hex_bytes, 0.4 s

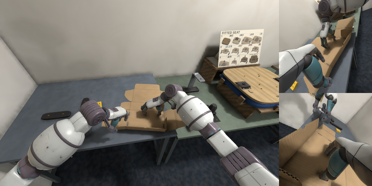R 89 717 527, 0 100 1, -99 -1 11, 74, tips 21 11 153, 30 104 155, 6 106 155. L -112 637 392, 1 100 -1, -57 0 -82, 46, tips 21 -13 152, 21 -103 153, 9 -54 93. Base. Head 5 44. Camera 740, 0 69 72, 100 0 0

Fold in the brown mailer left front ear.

8008008008008008005597FA7F27FE8008008008008008007B5752A058008008009ED800800800800800800800800800800800800800800
